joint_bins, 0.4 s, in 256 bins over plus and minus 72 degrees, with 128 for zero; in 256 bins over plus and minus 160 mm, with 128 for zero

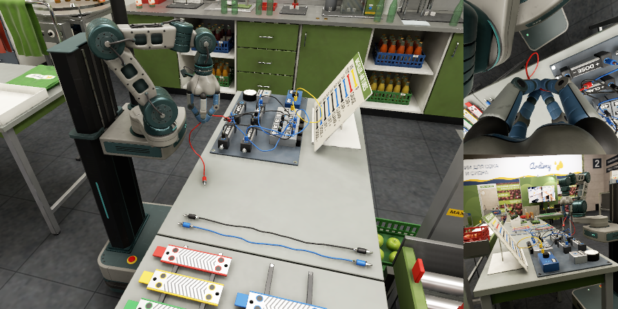R joints 51 -85 -34 138 10 80 10, 300 -65 1021, -5 -7 -100, 97 23 -6, 2, tips 0 -10 159, 11 0 159, 0 11 159, -12 0 160. Torso joints 569. Base. Camera 572 -1043 1584, -14 80 -59, 99 17 -1

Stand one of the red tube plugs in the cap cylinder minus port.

143 160 143 119 116 118 119 0 128 128 128 128 128 128 128 128 128 128 128 128 128 128 128 128
